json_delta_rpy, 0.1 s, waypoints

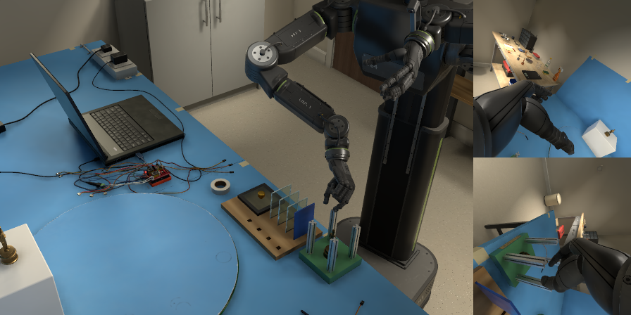R 482 55 151, 61 -13 -79, 18 98 -2, 10, tips 13 23 104, 13 57 105, 5 36 62, -8 34 55, -18 33 50. L 503 131 572, 71 -61 -36, -61 -78 12, 81, tips 13 10 103, 18 -89 104, 3 -89 105, -11 -90 102, -24 -88 86. Base. Camera 1505 604 1142, -61 -53 -59, -65 76 0

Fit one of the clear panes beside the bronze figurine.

{"right": {"position": {"x": 3.1, "y": -79.0, "z": 1.5}, "rotation": {"roll": -0.2, "pitch": -0.5, "yaw": -2.9}, "grip": 0.03, "thumb": {"thumb_x": 0.0, "thumb_y": 3.8, "thumb_z": -1.0}, "index": {"index_x": 0.0, "index_y": -4.6, "index_z": -1.0}, "middle": {"middle_x": -0.1, "middle_y": 0.1, "middle_z": 0.3}, "ring": {"ring_x": -0.1, "ring_y": 1.4, "ring_z": -1.4}, "little": {"little_x": 0.3, "little_y": -0.1, "little_z": 0.1}}, "left": {"position": {"x": -0.1, "y": -0.5, "z": 0.1}, "rotation": {"roll": 0.1, "pitch": 0.0, "yaw": 0.0}}, "base": {"forward": -0.8, "left": 0.1, "turn_left": 0.0}}
